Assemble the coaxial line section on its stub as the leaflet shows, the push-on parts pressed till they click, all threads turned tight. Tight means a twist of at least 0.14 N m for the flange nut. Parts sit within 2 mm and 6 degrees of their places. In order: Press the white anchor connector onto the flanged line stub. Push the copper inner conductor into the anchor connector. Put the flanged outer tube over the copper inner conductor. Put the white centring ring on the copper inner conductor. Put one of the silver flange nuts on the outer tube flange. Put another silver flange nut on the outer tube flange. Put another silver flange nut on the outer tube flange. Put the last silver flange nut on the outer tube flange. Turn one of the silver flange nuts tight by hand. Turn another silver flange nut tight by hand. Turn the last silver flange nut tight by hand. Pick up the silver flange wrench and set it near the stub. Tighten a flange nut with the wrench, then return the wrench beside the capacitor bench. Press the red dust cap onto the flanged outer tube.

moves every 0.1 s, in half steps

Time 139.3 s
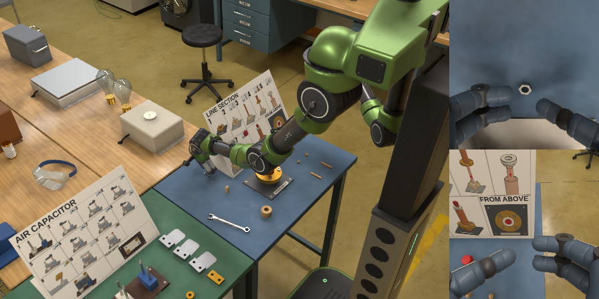C542 R579783638449577539560500580016t500483629i512516631m488515630e637754547 L473830582520598506440507580023t500521629i512481631m488480630e528741507

L501516498500498500500
L501516496
L501510496
hold
hold
L501500498
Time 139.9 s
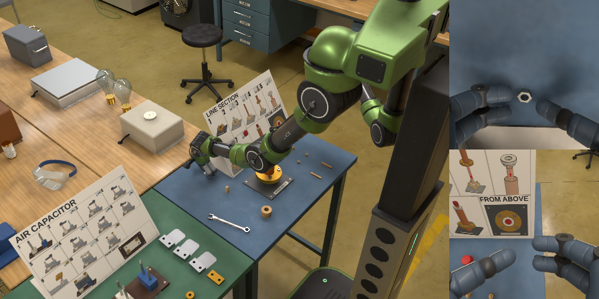C542 R579783638449577539560500580016t500483629i512516631m488515630e637754547 L473833582520598507439507579023t500520629i512481631m488480630e527740508

Lt500500501
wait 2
Lt500495500i500505500m500505500
hold
Lt500495500i500505500m500505500
Lt500496500i500505500m500505500
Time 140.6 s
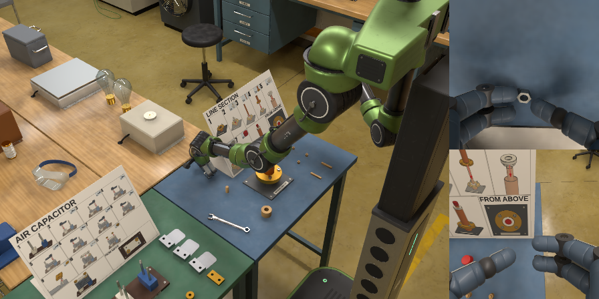C542 R579783638449577539560500580016t500483629i512516631m488515630e637754547 L473833582520598507439507579012t500515629i512485631m488485630e527740508

Lt500496501i500505500m500505500
Lt500496501i500505500m500505500
Lt500496500i500502500m500505500
Lt500501500i500500499m500505500
Lm500505500
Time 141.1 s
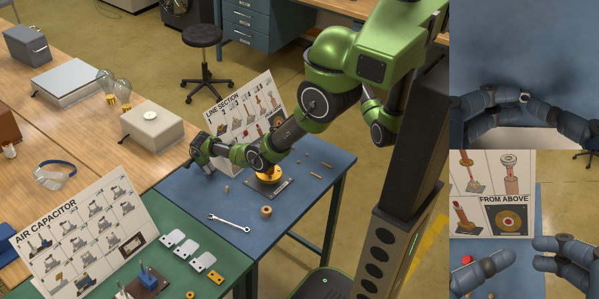C542 R579783638449577539560500580016t500483629i512516631m488515630e637754547 L473833582520598507439507579004t500512630i512488631m488493631e527740508

Lt500498499i500503499m500500499
Lt500496499i500504499m500500499
hold
hold
Li500504498
Lt500498499
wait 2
L501492498t500499499
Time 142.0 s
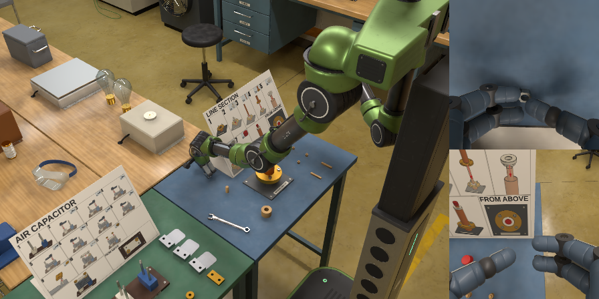C542 R579783638449577539560500580016t500483629i512516631m488515630e637754547 L473833582520598507439507579002t500510629i512488631m488493630e527740508

L501484498i500503498m500499500
L501478498
L502476499t500499500i500502499
L502476499
L502476499
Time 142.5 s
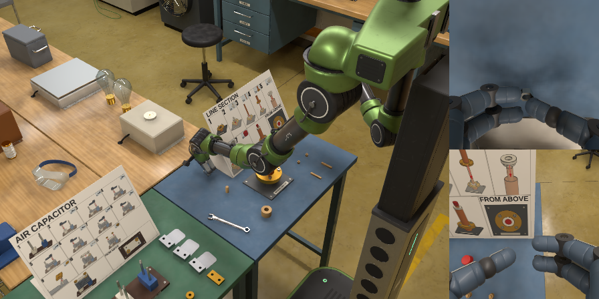C542 R579783638449577539560500580016t500483629i512516631m488515630e637754547 L473829582520598507439507579002t500510629i512489631m488492630e529742506

hold
L501492498
hold
hold
hold
L515488486501502498500
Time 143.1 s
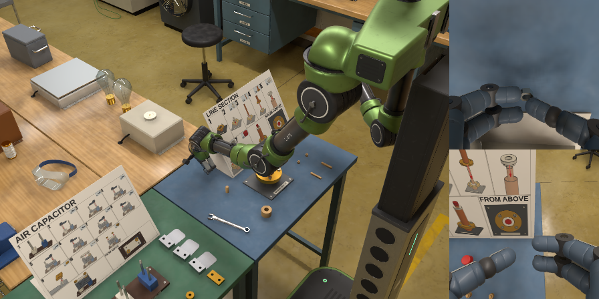C542 R579783638449577539560500580016t500483629i512516631m488515630e637754547 L473827582520598507439507579002t500510629i512489631m488492630e529742506

L529478473501506496500
L549468456502508492500
L562460446501510490500
L573454439501510490500
L575450439503510490500
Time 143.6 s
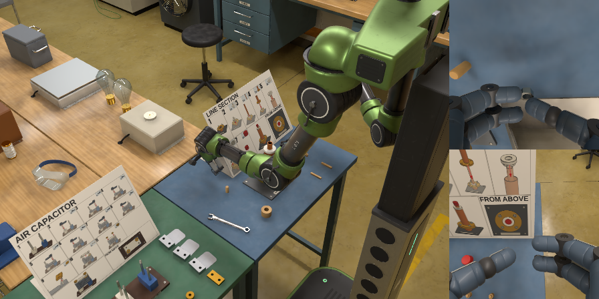C542 R579783638449577539560500580016t500483629i512516631m488515630e637754547 L484820573525597506444509583002t500510629i512489631m488492630e539749494

L578452444505514491500
L577456452507522492500i500501500
L571466467508530494500t500498499
L560476481507534496500
L552484493507536498500
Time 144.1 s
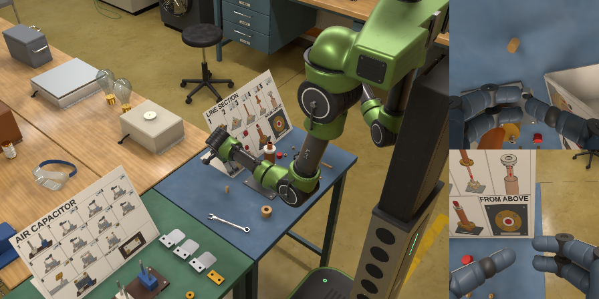C542 R579783638449577539560500580016t500483629i512516631m488515630e637754547 L500811564530595506460507591002t500509629i512489631m488492630e551753483

L547488497507538498500
L541490502507538498500
L539490503507538498500
L539490503507536498500
L539490503506536500500
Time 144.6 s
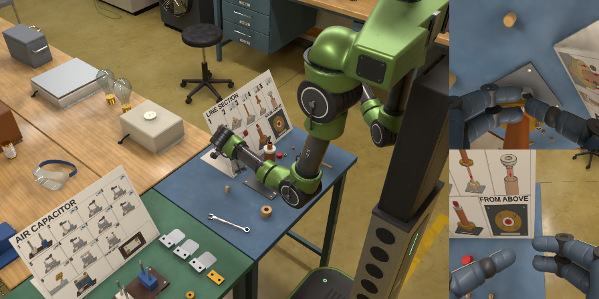C542 R579783638449577539560500580016t500483629i512516631m488515630e637754547 L510809564532595502488502599002t500509629i512489631m488492630e552754482

L539492503506536500500
L539494503507536498500
L541496504509536498500
L544498505509534498500
L545506503507528498500
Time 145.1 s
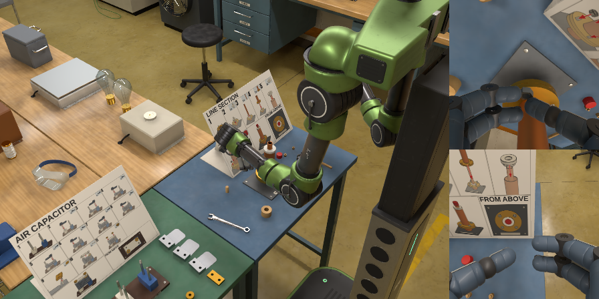C542 R579783638449577539560500580016t500483629i512516631m488515630e637754547 L519808566532595498517496599002t500509629i512489631m488492630e553754483

L543512503504520499500
L535518500502512499500
L527518500
L523518499
L521516498
